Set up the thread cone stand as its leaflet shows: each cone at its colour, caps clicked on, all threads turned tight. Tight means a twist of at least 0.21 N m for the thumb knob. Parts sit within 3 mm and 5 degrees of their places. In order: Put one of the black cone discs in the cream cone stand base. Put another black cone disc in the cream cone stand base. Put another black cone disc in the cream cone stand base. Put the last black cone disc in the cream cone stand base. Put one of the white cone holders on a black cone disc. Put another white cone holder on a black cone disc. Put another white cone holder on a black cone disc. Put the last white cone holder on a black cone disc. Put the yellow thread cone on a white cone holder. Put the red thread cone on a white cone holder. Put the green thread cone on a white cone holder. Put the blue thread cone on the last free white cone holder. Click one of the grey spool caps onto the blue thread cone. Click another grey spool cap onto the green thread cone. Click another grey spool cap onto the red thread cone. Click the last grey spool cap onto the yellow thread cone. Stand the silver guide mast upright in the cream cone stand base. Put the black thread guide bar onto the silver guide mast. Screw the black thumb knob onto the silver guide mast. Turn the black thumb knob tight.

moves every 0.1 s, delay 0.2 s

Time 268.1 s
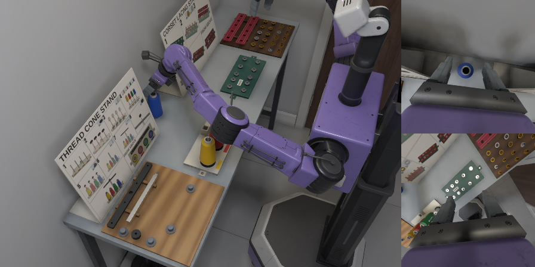C548 R559708594489598514580500561064e637696596 L454749531447582522539500592071e522707444

L501525498
L500530499
L500532499
L500529500
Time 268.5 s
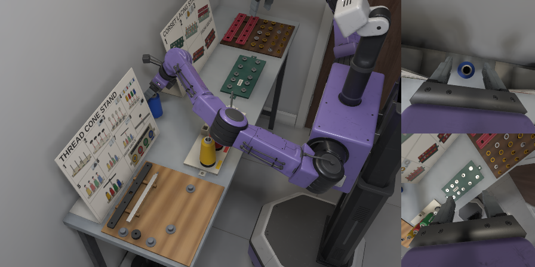C548 R559708594489598514580500561064e637696596 L455754531447582522539500592071e522708443

L500524500
L500519500
L500512500
hold
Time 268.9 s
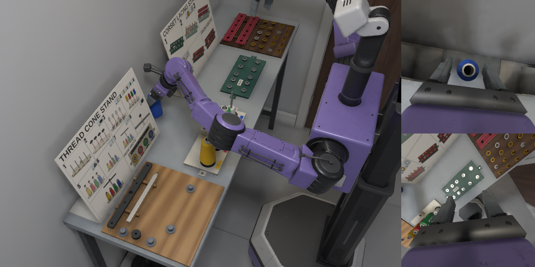C548 R559708594489598514580500561064e637696596 L455762531447582522539500592071e520712443

hold
hold
L500500499500499500471
hold
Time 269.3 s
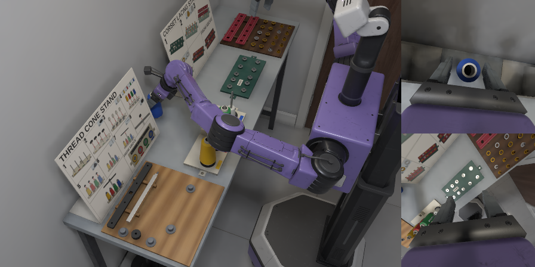C548 R559708594489598514580500561064e637696596 L455765531447582522539500592071e520714443

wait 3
L500500500500500500492
hold
hold
L509495499500500500504
